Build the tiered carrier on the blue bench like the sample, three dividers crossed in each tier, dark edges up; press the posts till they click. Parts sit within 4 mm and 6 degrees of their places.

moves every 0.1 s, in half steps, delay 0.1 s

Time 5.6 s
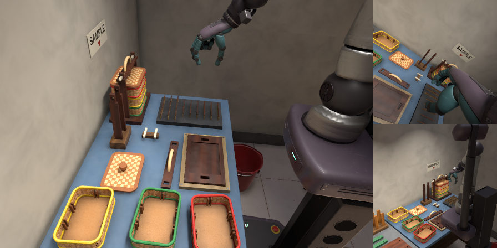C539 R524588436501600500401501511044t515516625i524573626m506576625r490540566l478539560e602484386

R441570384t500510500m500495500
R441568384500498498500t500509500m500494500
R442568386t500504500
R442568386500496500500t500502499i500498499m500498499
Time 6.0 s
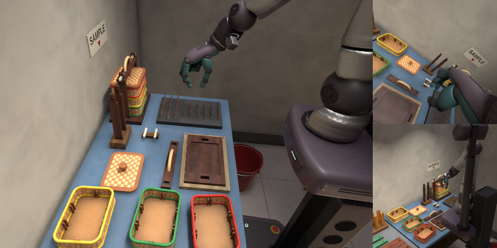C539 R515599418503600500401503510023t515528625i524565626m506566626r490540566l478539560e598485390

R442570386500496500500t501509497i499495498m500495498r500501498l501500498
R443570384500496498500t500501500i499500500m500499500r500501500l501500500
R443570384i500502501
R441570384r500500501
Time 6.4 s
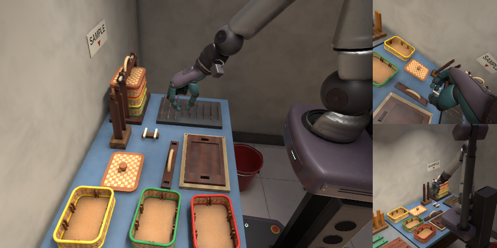C539 R504611398504600499400504508018t515531624i523563625m506563625r490541566l479539560e582488393

R441568384502496500500
R443570384
R443568384502496498500
R443570384
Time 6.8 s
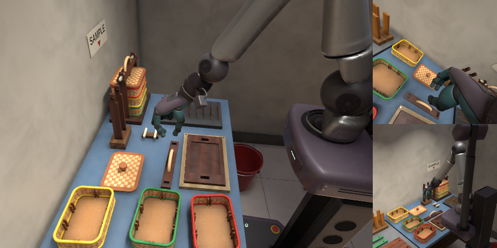C539 R494622380505600500400505506019t515529624i524564626m506564625r490540566l479539560e564493387

R443570384500496498500
R446572386
R444574388500496500500e410564428
R447580393e415572429
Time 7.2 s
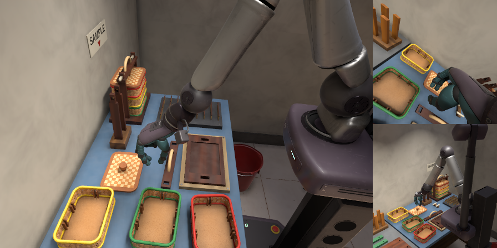C539 R485634362506600500400506505020t515529624i524564626m506564625r490540566l479539560e548502375

R450588401500498500500e417580433
R459592418500498498500e422584448
R471592438e430582469
R483580462500498500500e442572492
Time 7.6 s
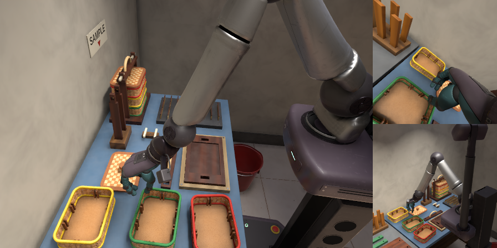C539 R478646349507600500400507504020t515529624i524564626m506564625r490540566l479539560e539511367

R493562481
R499538494
R500520498
hold
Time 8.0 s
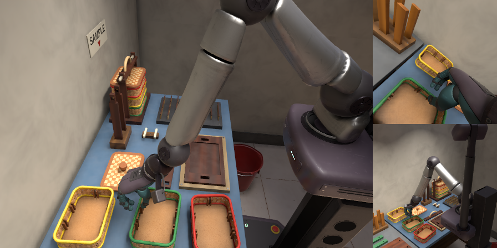C539 R476656346507600500400507503020t515529624i524564626m506564625r490540566l479539560e530522366

hold
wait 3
R505498503
R505498505
hold
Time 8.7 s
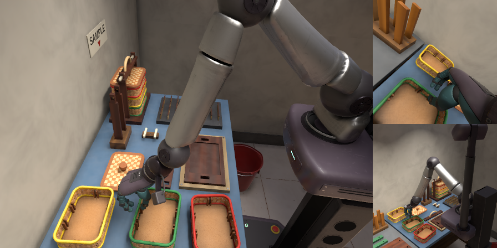C539 R476657345507600500400507503020t515529624i524564626m506564625r490540566l479539560e530522367

hold
hold
hold
R500512502
R498526502498498500500
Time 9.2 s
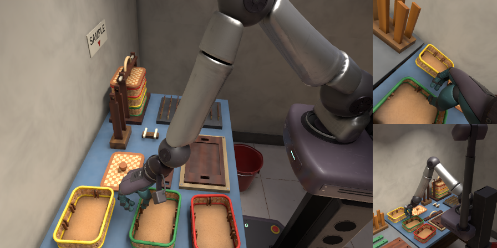C539 R477657346507600500400507503020t515529624i524564626m506564625r490540566l479539560e530522367

R498540502
R498542502
R500538502
R502530502
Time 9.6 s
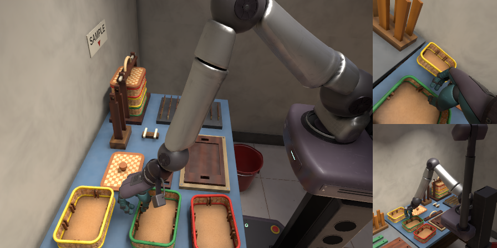C539 R476662346507600499400507502020t515529624i524564626m506564625r490540566l479539560e527527369

R502520502
hold
hold
hold
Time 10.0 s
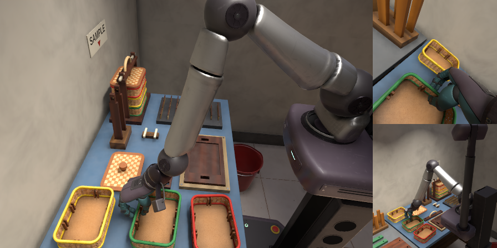C539 R476666346507600499400507502020t515529624i524564626m506564625r490540566l479539560e525531370

R502498502
hold
Rt501508500i498495500m498494500
Rt502514498i498490497m498490496
Rt502515497i498489496m499490495
Rt501511498i499489496m500490495
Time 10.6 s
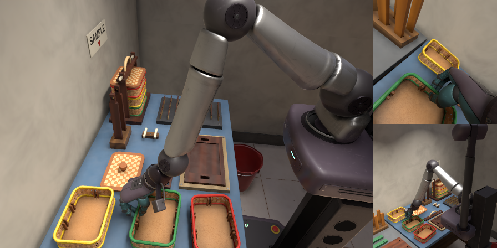C539 R476666346507600499400507502001t517540623i522556623m504555622r490540566l479539560e525531371

Rt501513497i499491497m501491496
Rt501517494i499491496m501491495
Rt501522491i498490495m501490494
Rt501524489
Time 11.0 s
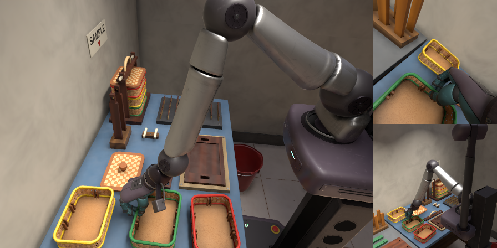C539 R476666346507600499400507502000t517541624i521554623m505553621r490540566l479539560e525531371

Rt501525488
Rt501526487i500490495
hold
hold
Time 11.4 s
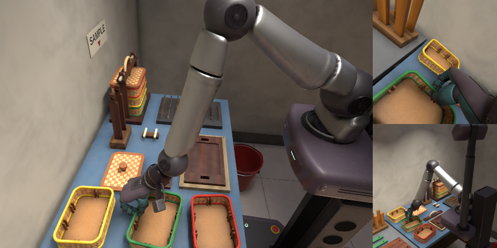C539 R476666346507600499400507502000t517542624i520555623m507553621r490540566l479539560e525531371

R502472502
R503444504
R508412511
R519396525498498498500
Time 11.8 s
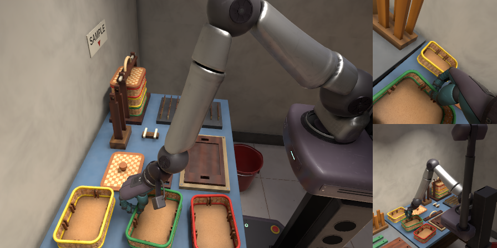C539 R476662346507600499400507502000t517542624i520555623m507553621r490540566l479539560e526528370

R534398555498496498500
R551412587497494496500
R568436610497492496500
R576458623497492496500
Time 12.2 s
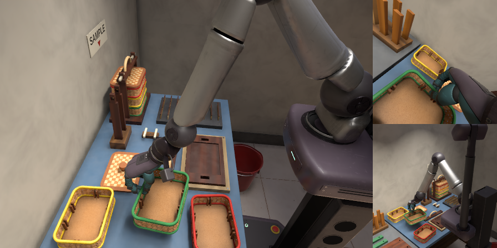C539 R483645357507600498400507499000t518542624i520555623m507553621r490540566l479539560e539512378

R581474626497492496500
R581486628498492498500
R581492630498492498500
R582496632496492499500
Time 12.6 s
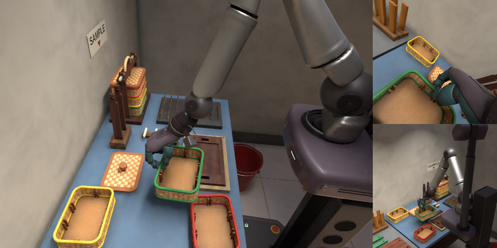C539 R493643374509600498400509495000t518542624i520555623m507553621r490540566l479539560e546508395

R582500632495492497500
R581506630495492497500
R581518626497492496500
R575530619498492498500
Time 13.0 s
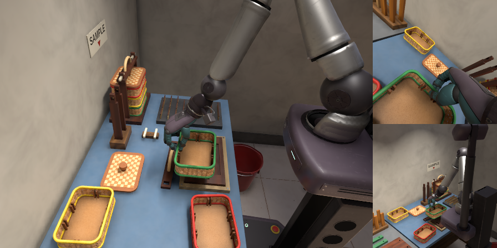C539 R506643395510599496401510491000t518542624i520555623m507553621r490540566l479539560e560510418

R561550595498492498500
R542562568
R525560536
R513548516
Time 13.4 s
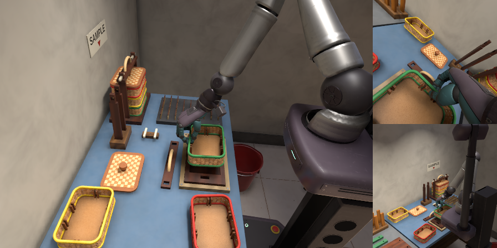C539 R515652410511599495401510486000t518542624i520555623m507553621r490540566l479539560e574520438

R505530505
hold
hold
hold
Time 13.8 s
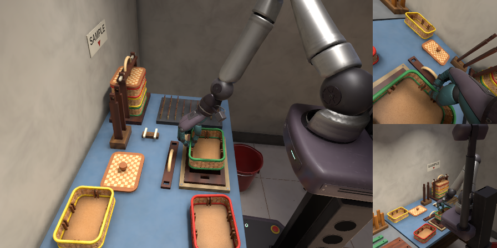C539 R516656411511599496401510486000t518542624i520555623m507553621r490540566l479539560e573524440

hold
hold
hold
R502498498
R501498496
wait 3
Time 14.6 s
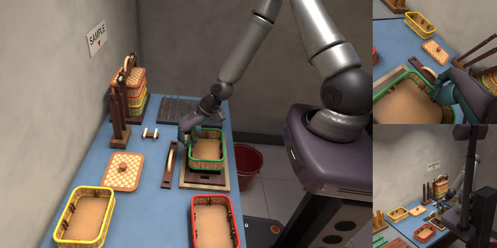C539 R516656411511599496401510486000t518542624i520555623m507553621r490540566l479539560e573524440

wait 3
R504502499505498505500e510510512
R504506499508496511500
R506510499508498511500
R504512499
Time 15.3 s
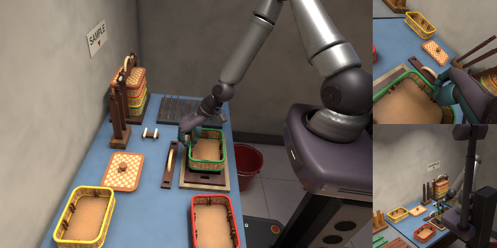C539 R516657411508600498401508486000t518542624i520555623m507553621r490540566l479539560e574525441

R502512500503500504500
R502512498
R502512498
R502514498
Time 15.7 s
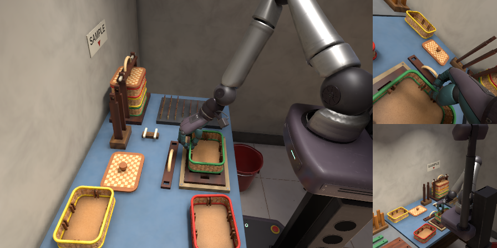C539 R516659411506600500401506486000t518542624i520555623m507553621r490540566l479539560e574529443

R502514500
R502512500
hold
hold
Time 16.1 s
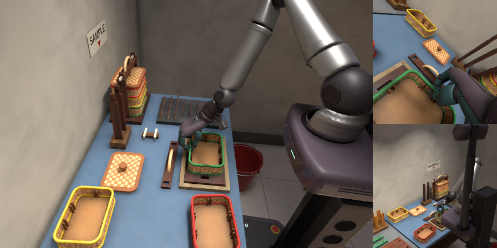C539 R516661411506600500401505486000t518542624i520555623m507553621r490540566l479539560e574531444

hold
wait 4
R502500500t500513495i500494498m499495498
Rt500499500i500499500m500499500
Rt500498500i500502500m500502500
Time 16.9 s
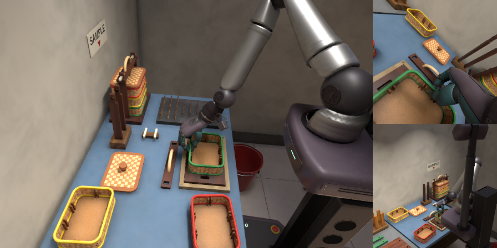C539 R516661411506600500401505486000t518541624i520555623m507553621r490540566l479539560e573531445

Rt500497500i499504500m501504500
Rt500497500i499505500m501504500
Ri500502500m500502500
Rt499494500i501501501m500502501
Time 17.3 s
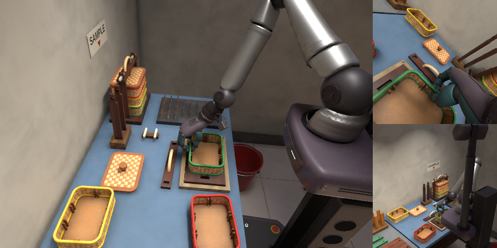C539 R516662411506600500401506486006t518537624i520559623m507557622r490540566l479539560e573531445

Rt498495500i501501501m500504502
Rt498495500i501503502m500504503
Ri501503501m500504502
Ri502502501m499502501
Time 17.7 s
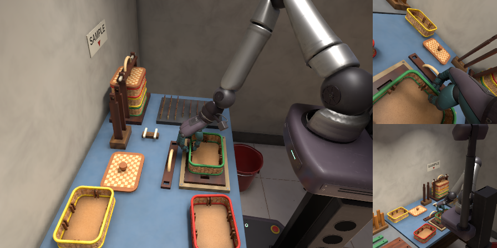C539 R516662411506600500401506486015t516531624i521561625m507561624r490540566l479539560e573531445

hold
hold
R502476498i501500500
R502454498
R500434502
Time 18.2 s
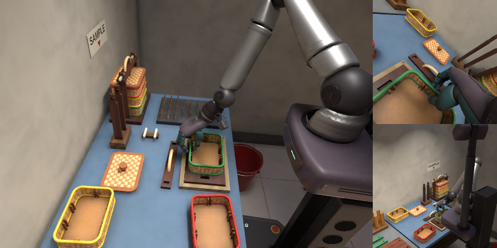C539 R516659411506600500401506486017t515531624i524563625m506563625r490540566l479539560e574529443

R498428511500502502500
R488438535500504502500
R475452565500506502500
R462474596500506502500
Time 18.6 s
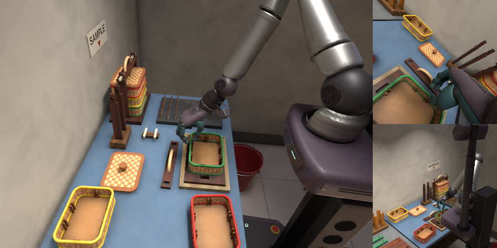C539 R514649415505600500401505487017t515531624i524563625m506563625r490540566l479539560e579520440

R453490616500508502500
R450504624500508502500
R447508629501510504500
R447512631501510504500
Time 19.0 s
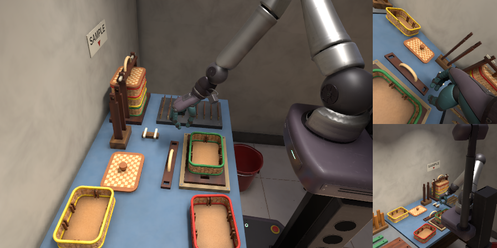C539 R507648431504600500401504491017t515531624i524563625m506563625r490540566l479539560e582522442

R447512631501510504500
R449514630501510504500
R449514630501510504500
R449514629503510504500
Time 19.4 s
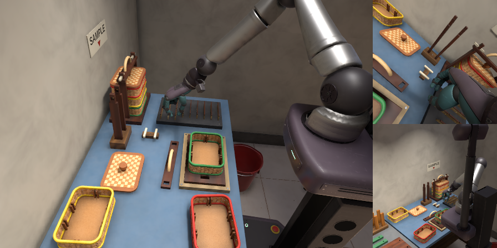C539 R499651452502600499400502496017t515531624i524563625m506563625r490540566l479539560e583531448

R447514629503510504500
R449518627502510502500
R450522622500510502500
R458534607500508502500
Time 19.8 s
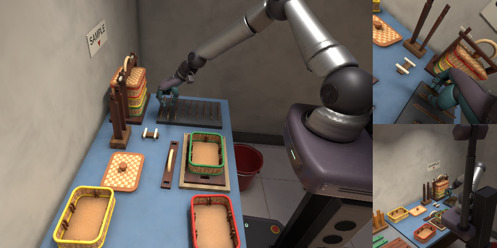C539 R490653473501600500400501501017t515531624i524563625m506563625r490540566l479539560e580542452

R466544587501508504500
R477552557
R489554530
R496548511
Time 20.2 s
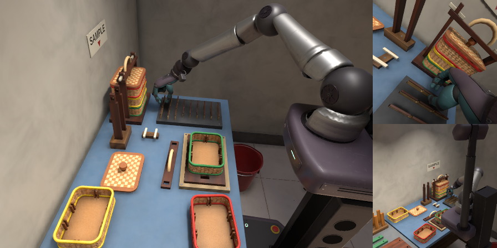C539 R485660486500600499400500505017t515531624i524563625m506563625r490540566l479539560e576555454

R500538502
R500524500
R502512498
R502504498502500500500
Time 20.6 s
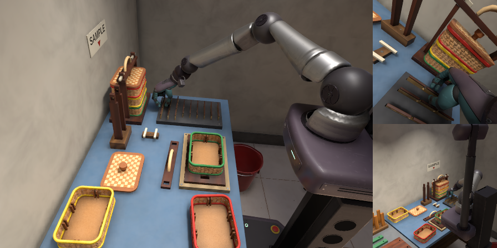C539 R485667487500600500400500505017t515531624i524563625m506563625r490540566l479539560e574562454

hold
R502498498
hold
hold
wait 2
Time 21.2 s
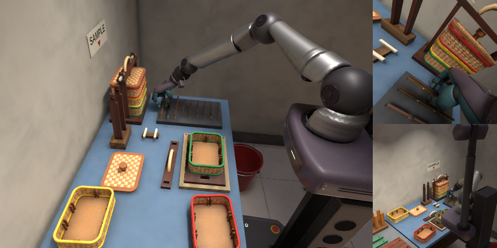C539 R484667487500600500400500505017t515531624i524563625m506563625r490540566l479539560e574562454

R500496498
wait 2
R502498498t499504501i498498500m499497500
hold
Rt500505500m499497500
Rt501508499i499498500m499496499
Rt501508498i500498500m499496499
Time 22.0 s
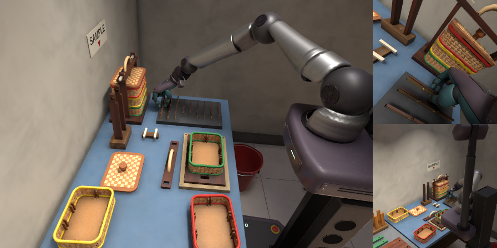C539 R484667487500600500400500505011t515534625i522561625m505560625r490540566l479539560e574562454

Rt501507499i500497500m499496499
Rt501510497i500497499m500496498
Ri499496499m500496499
Rt501510497i499496499m500496498
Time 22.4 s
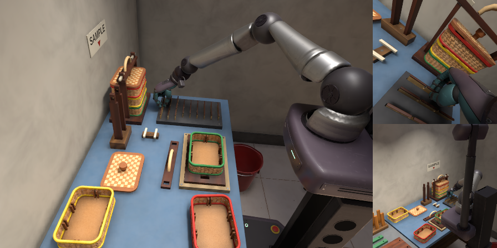C539 R485667487500600500400500505002t516539624i522558625m504555624r490540566l479539560e574562454

Rt500510497
Ri500496499m500495498
Rt500511496i500496499
Ri500495498m501495498
Rt500512495i500495498
R500494498
R502476498
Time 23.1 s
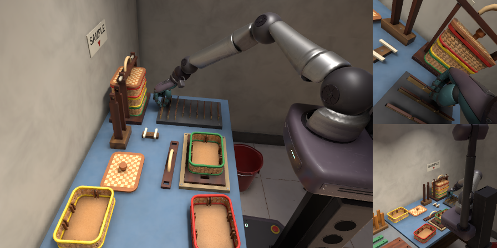C539 R485667487500600500400500505000t515540624i521554624m504554624r490540566l479539560e574562454

R501456496
R503432493
R510418486
R524416463
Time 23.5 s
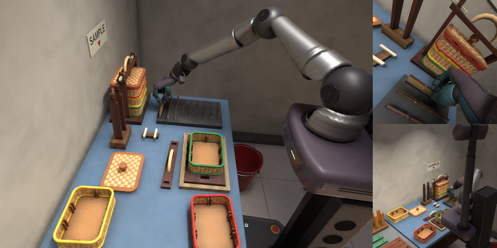C539 R484660487500600501400500505000t515540624i522555624m505554624r490540566l479539560e575558454

R540420438498500500500
R556434411
R567448393496498501500
R573462382
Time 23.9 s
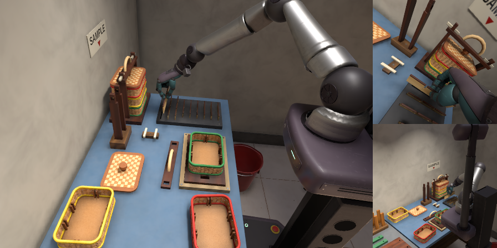C539 R491648475499600500400499505000t515540624i522555624m505554624r490540566l479539560e582539451

R576472377
R576478373498498500500
R578480373498498500500
R578480373
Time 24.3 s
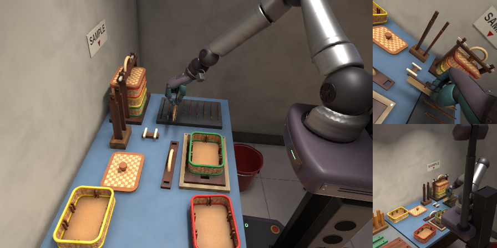C539 R503644456499600499400499504000t515540624i522555624m505554624r490540566l479539560e590528447

R580480373496498501500
R577480371
R578480373496498501500
R578482373
